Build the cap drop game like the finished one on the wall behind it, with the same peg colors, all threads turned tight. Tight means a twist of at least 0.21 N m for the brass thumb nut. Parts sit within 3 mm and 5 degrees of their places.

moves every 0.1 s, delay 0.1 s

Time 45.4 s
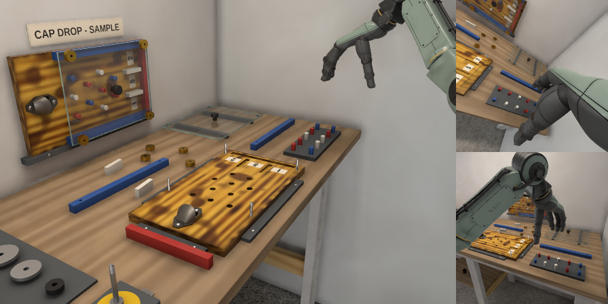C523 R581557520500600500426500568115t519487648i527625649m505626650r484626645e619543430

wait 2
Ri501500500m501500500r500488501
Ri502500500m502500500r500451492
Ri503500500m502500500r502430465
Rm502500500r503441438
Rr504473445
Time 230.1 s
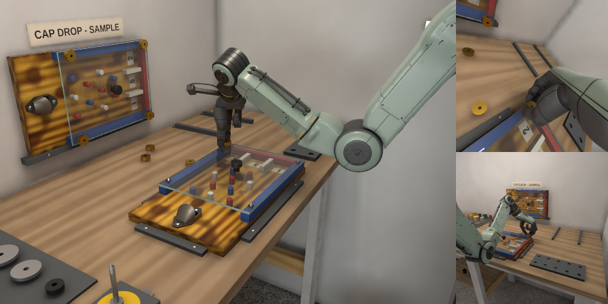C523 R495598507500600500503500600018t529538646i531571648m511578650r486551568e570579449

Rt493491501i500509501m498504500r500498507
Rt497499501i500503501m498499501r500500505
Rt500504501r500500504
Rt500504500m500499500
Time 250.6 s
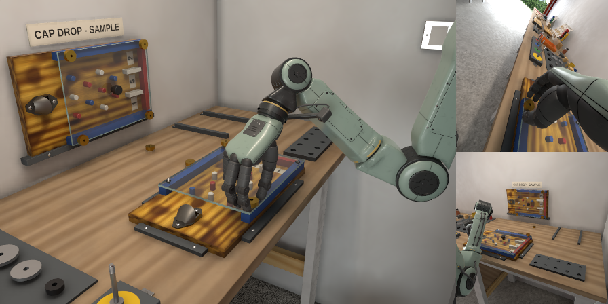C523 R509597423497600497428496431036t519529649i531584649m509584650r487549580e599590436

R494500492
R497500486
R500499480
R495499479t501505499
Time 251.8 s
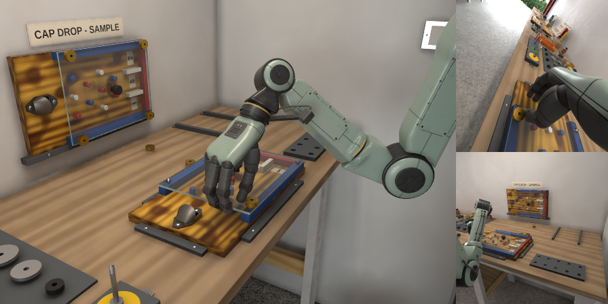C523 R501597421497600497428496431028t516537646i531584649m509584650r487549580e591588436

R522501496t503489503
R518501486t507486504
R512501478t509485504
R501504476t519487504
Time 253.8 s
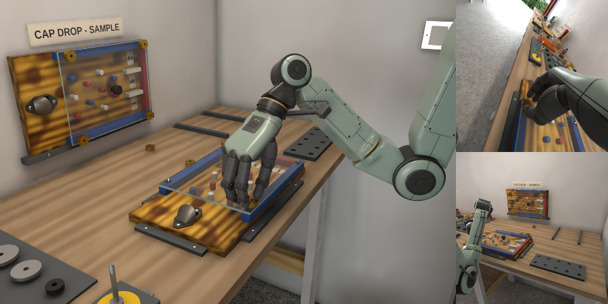C523 R509595423498600498428497431025t525540647i531584649m509584650r487549580e597589436

R500500499t496491501
R500509500t495498500
R500509500t496501499
hold
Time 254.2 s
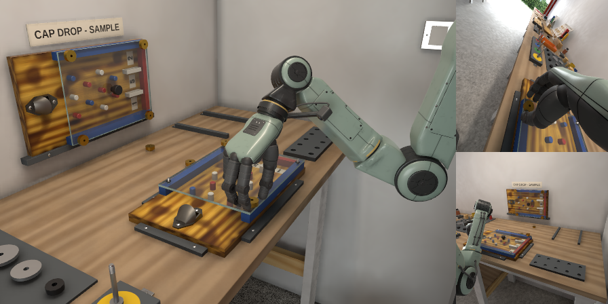C523 R510597423498600497428496431038t521527649i531584649m509584650r487549580e598590436

R500501500t499501500
hold
R500500500501499500500
R499501500502494499500
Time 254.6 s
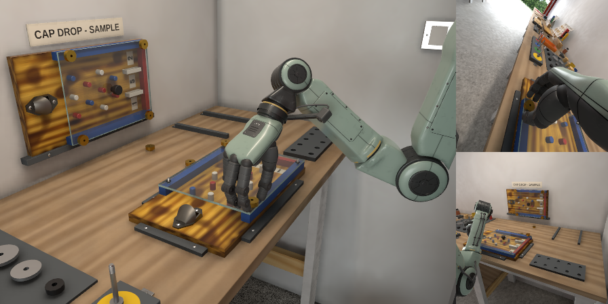C523 R509597423498600498428496431037t520528649i531584649m509584650r487549580e599590436

R498502499502491498500
R498501499501493498500
hold
hold
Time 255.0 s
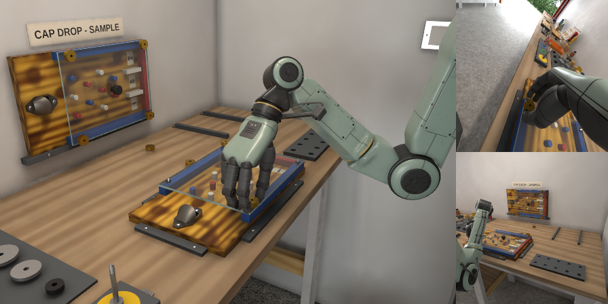C523 R509598422500600500435500424037t520528649i531584649m509584650r487549580e595589436

Rt500503500m500498500
Rt500506500i500496501m500495500
hold
Rt500505500i500496500m500495500
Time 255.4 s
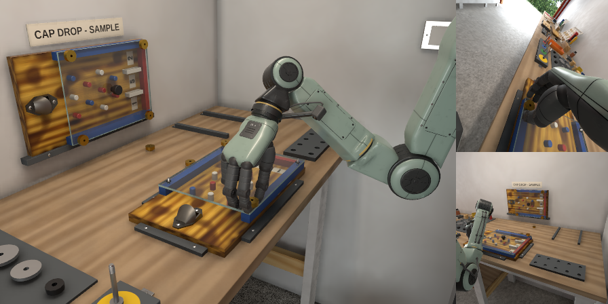C523 R509598422500600500435500424031t520532649i531582650m509581650r487549580e595589436

Rt499500500i500494500m500495500
Ri500494500m500495500
Ri500494500m500495500
Ri500493500m500495500
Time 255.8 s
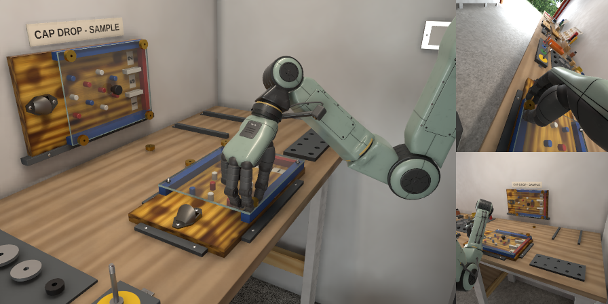C523 R509598422500600500435500424024t519532649i531575650m509575650r487549580e595589436

Ri500494500m499500500
Rt500507499i499497499m499497499
Rt501517496i498494497m499493497r500500497
Rt502526492i498490495m500488495r500500496
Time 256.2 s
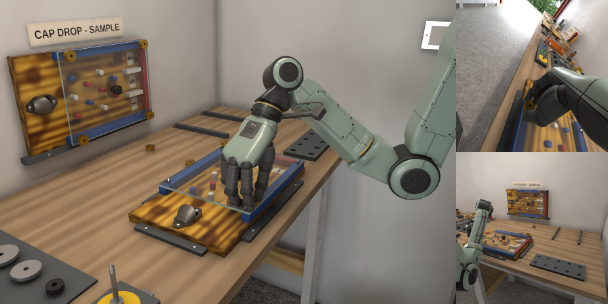C523 R509598422500600500435500424021t519532649i531572651m508573650r487549580e595589436

R500500500500502500500t502520494i498491497m500491496
R500500500500508500500r500500497
R500500500500515500500r500500497
R500500500500519500500r500500497
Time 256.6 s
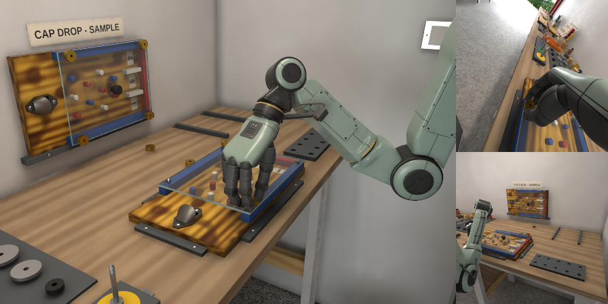C523 R509598422500600500429500430019t519535649i531572650m508573650r487549575e596589436

R500500500501519500500m499490496r500501497
R499500500501519500500t505520495i498491497r500501497
R499500500500520501500t507522494i498489496m499488495r500501497
R499500501500520501500t509525492i498489496m499487494r500501497
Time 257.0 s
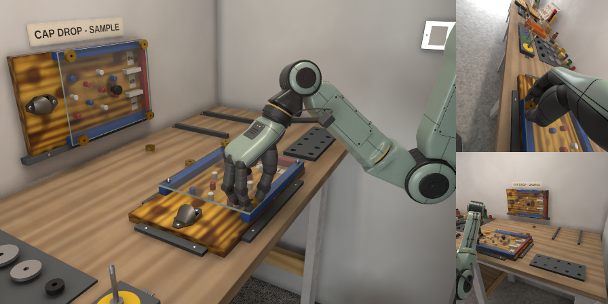C523 R509598422500600500412500453018t514535648i531571650m508573650r486550571e602590434

R500500501500519500500t510526492i498488496r500501497
R500500501500519500500m500487494r500501498
R499500500500518500500t511525492
R499500501501512500500
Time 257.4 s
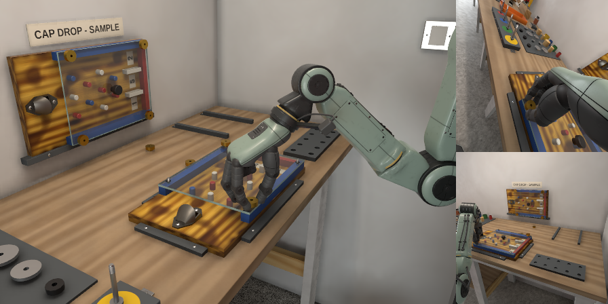C523 R509598422500600499402500480016t514536648i532570650m508573650r486551568e607591433

R500500501
Rt513526492m499486494r500501499
hold
R500500501500502500500t514526491i496489495
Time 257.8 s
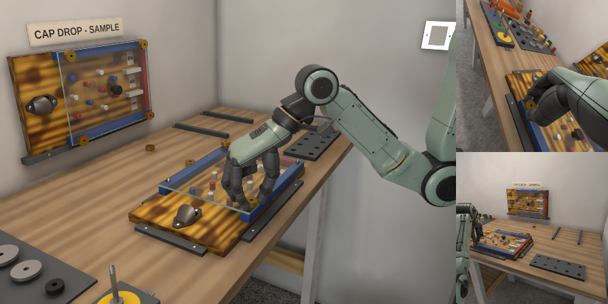C523 R509598422500600500401500487016t514536648i532569650m508573650r486552567e608591432

R500500501500509500500
R500500501500516500500
R500500500500519500500t513526491
R500500501500519500500
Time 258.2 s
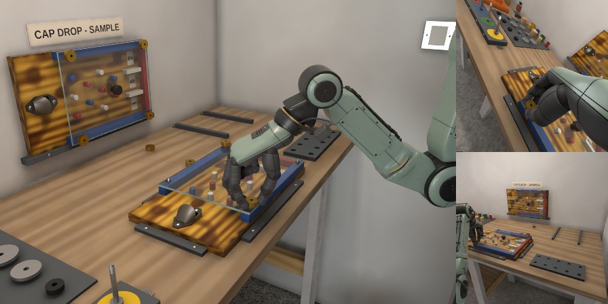C523 R509598422500600500400500502017t516536648i531571649m508573650r486552567e609591432

R500500501500519500500
R500500501500519500500
R500500501500512499500t513526491i497487495
hold
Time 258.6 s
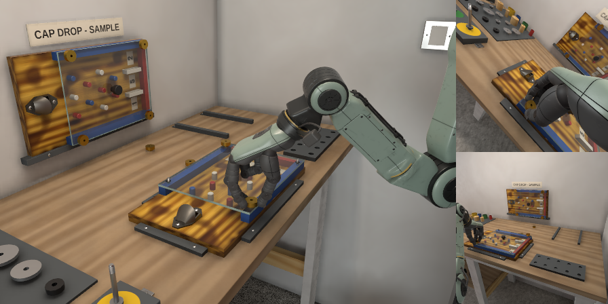C523 R509598422499600500404499528017t516536648i531570649m508574650r486552567e609591431

hold
R500500501500501500500t511520494i497491497m499488495
Rt504507499i499497499m500496499
Rt500499500i500501500m500501500
hold
Rt501500500i500501500m500501500
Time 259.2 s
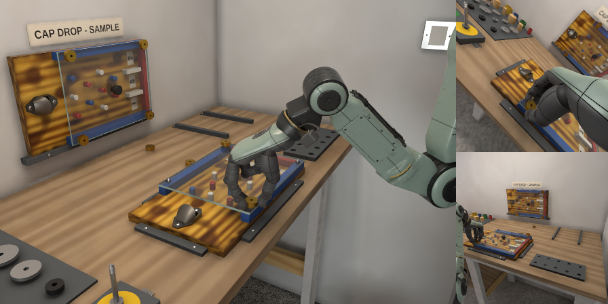C523 R509598422500600500404500529019t515534648i532571650m508575650r486552567e608591431

Rt501500500i499501500m500501500
Rt501498500i499502500m500503500
Rt502494500i500509500m500508500r500498504
Rt504494500i499510500m500508500r500497507
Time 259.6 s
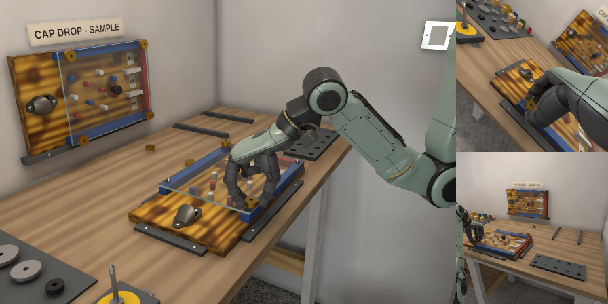C523 R509598422500600500405500530025t516532648i532574650m508577650r486552567e608591431

Rt503498500m500507500r500497509
Rt502502500i499502500r500499507
Ri500499500m501502499r500500505
Rr500500503
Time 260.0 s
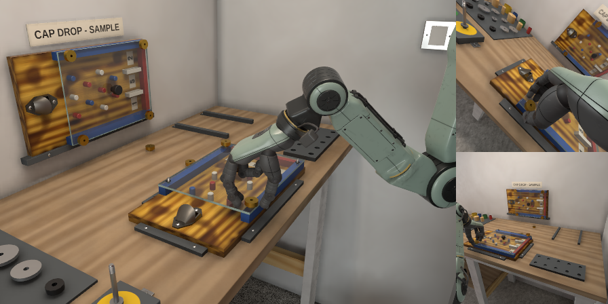C523 R509598422500600500405500530035t519529648i531583650m508585650r487549577e608591431

Rm500498500
Rm500497501r500500501
R500498500t500498500i500502500m500500501
R500490501i500503500m500501500
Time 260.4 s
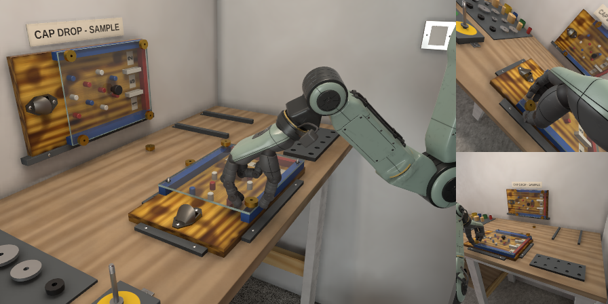C523 R509598422500600500405500530033t519530648i531582650m508583650r487549579e608591431

R498481504i500502500
R491481516500496500500
R485486529500491500500
R481493538500488500500
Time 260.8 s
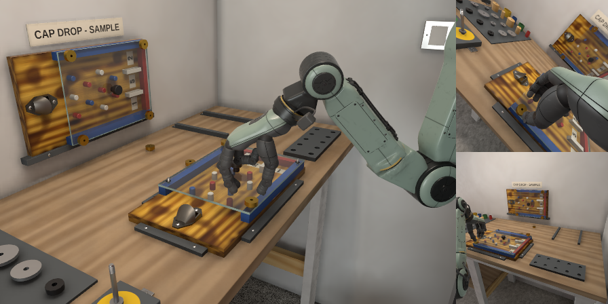C523 R506591427500600500403500526037t519528648i531584650m508584650r486549579e603590431

R479497542500487500500
R478500543501487500500
R477500544501487500500
R477500544500487500500
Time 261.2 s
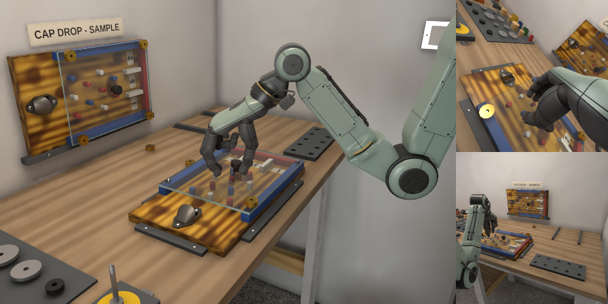C523 R497590445500600500400500506037t519528648i531584650m508584650r486549579e593588436

R477499545500487501500
R478500545500487501500
R478500544500486500500
R477499544501486500500
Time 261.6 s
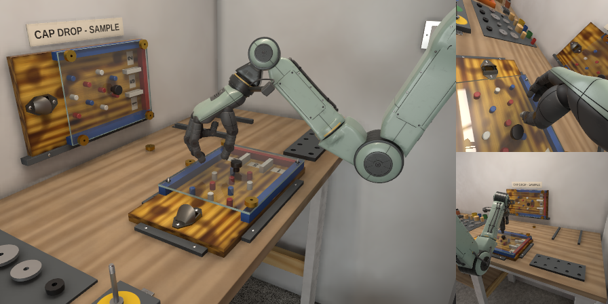C523 R487590465501600499401500485037t519528648i531584650m508584650r486549579e581584446

R477499544501487501500
R478500544500487501500
R478501544500487501500
R480506540501488501500
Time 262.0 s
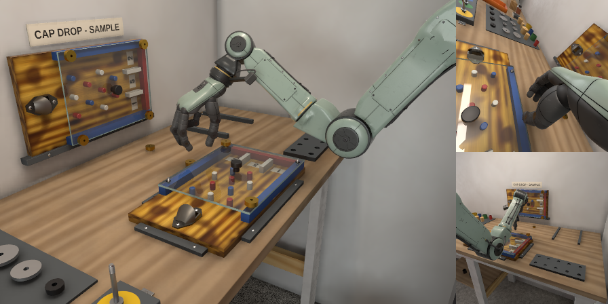C523 R477590484501600499407500464037t519528648i531584650m508585650r486549579e569575460

R482513534501489501500
R488518522501493500500
R495520511
R499514503
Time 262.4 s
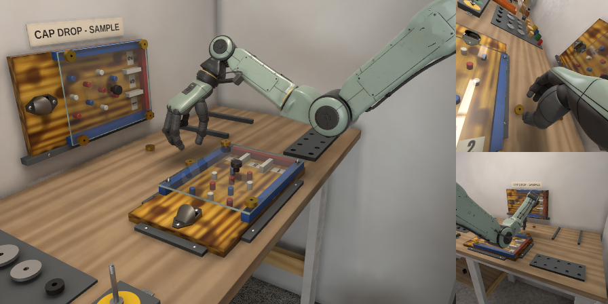C523 R470596497501600500412501452037t519528648i531584650m508585650r486549579e561566470

R500505500500500501500
R500500499500500501500
hold
R500501499
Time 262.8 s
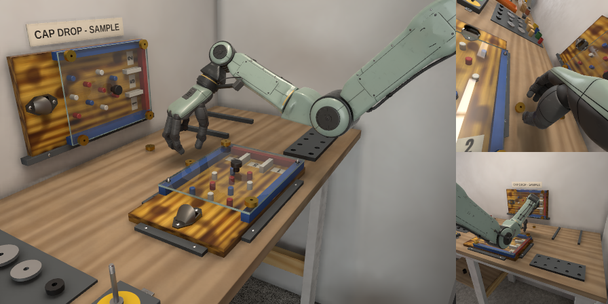C523 R470599498500600500412500452037t519528648i531584650m508584650r486549579e561567470

R501507496
R503515493500499500500
R503520494
R501519498500499500500
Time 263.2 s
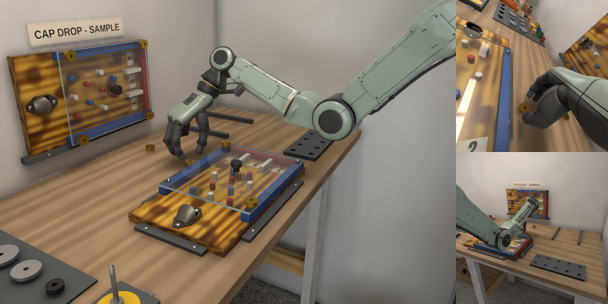C523 R470603496500600500413500451037t519528648i531584650m508585650r486549579e562568469

R500514500
R500509501t500501500i500499500m500499500
R500505500t500505500i500495500m500495500
hold
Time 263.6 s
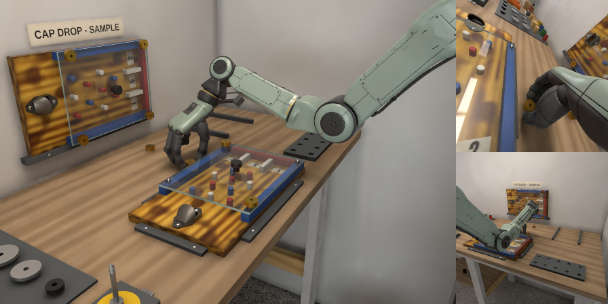C523 R470609496500600500413500451036t519529648i531584650m508584650r486549579e564569468

Rt500504500i500495500m500495500
Rt500504500i500495500m500495500
Ri500495500m500495500
R501501500t500504500i500495500m500495500
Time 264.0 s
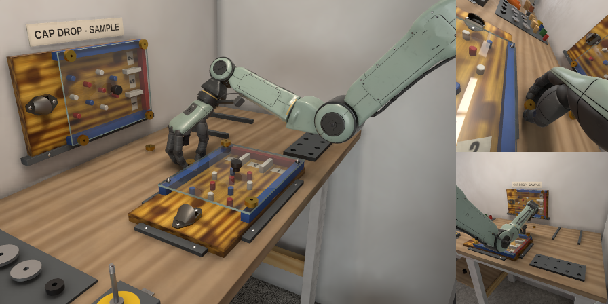C523 R470609496500600500413500451024t519534649i531577650m508577650r486549579e564570468

Rt500499500i500495500m500500499
Rt501502499i499499499m500498499
R500501500t501508498i499498498m500496498r500500498
Rt502512497i499496498m500495498r500500496
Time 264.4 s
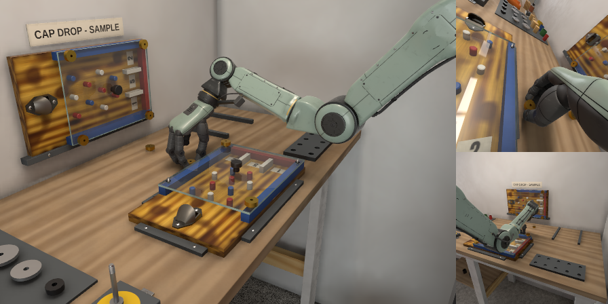C523 R471609496500600500413500451022t519534649i531574650m508576649r486549579e564570468

R500499500t502514497i499495499m499495499
R500491500m499495498r500500497
R499480498t501511497r500500497
R498471492500498500500i499493498m500494497r500500497
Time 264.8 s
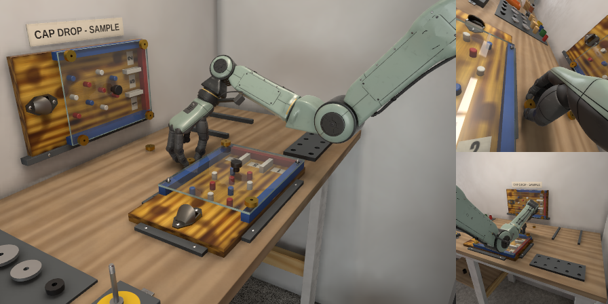C523 R471606496500600500413500451020t520537648i531575650m508575650r487549575e564570468

R497466484500495500500m500494498r500501497
R494469472500490500500r500501497
R491477461500486500500
R490488455500484499500r500501497
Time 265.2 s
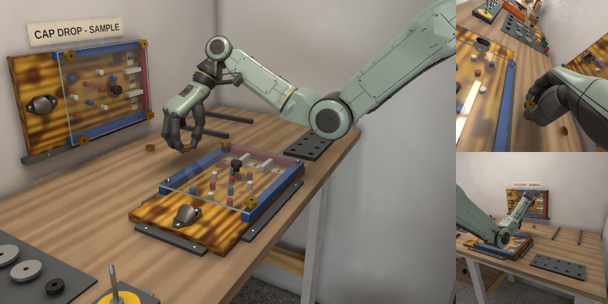C523 R469593486500600500419500442020t519536648i531574650m508575649r486550571e560567467

R490495452500483499500
R490498451500483500500
R490499452500484500500m500495498r500501498
R491500457500486500500
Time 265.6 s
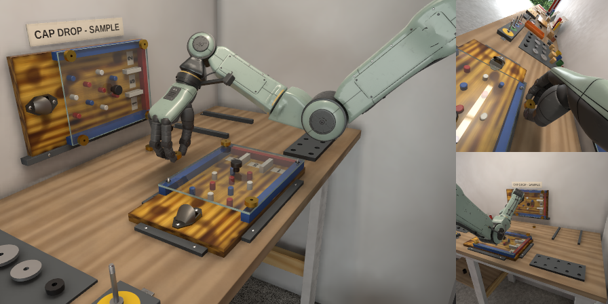C523 R464591465500600501436501423020t519536648i531574650m508575649r486551568e554565460

R493501463499488500500
R496506477499493500500
R498511491
R500509498
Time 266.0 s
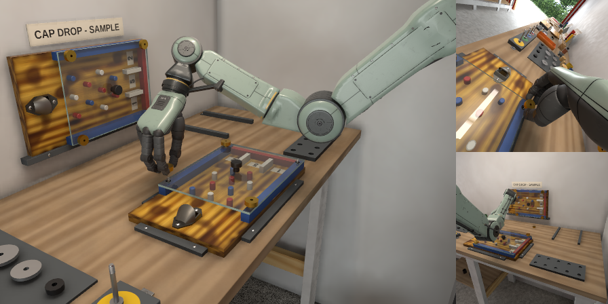C523 R462593452500600501448501415020t519536648i531575650m508575649r486552567e550564455

hold
hold
hold
R501501500499500500500
R502501500498500501500
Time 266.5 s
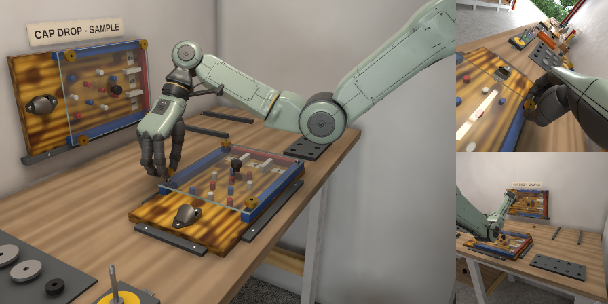C523 R462595451500600501448501415020t519536648i531575650m508575649r486552567e550565454

R501501500t500511497
R500502500
R500503499
R501504499
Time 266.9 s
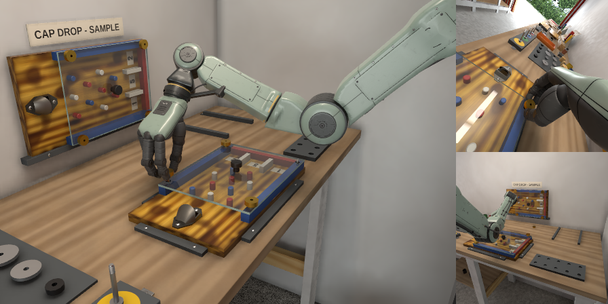C523 R462595451499600499448499415019t519536648i531574650m508575649r486552567e551565454

R501503500
R500502500
R500501500
hold
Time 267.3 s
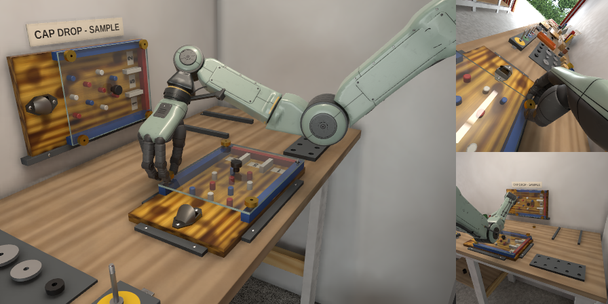C523 R462597451499600499448499415019t518536648i531574650m508575649r486552567e551565454

hold
R500500500
R500501500500501500500
R500501500500508500500
R500501500500516500500
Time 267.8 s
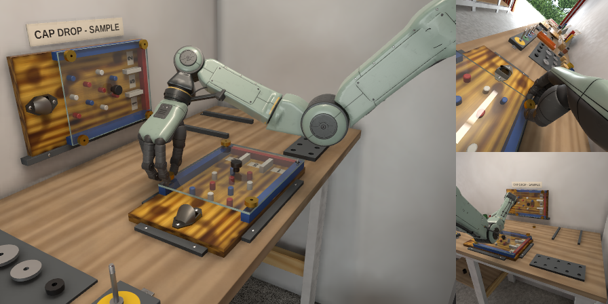C523 R462597451499600499447499415019t519536648i531574650m508575649r486552567e552566454

R500501500500519500500
R500501500500519500500
R500501500500519500500
R500501500500518500500t502508498i499496499m500497499
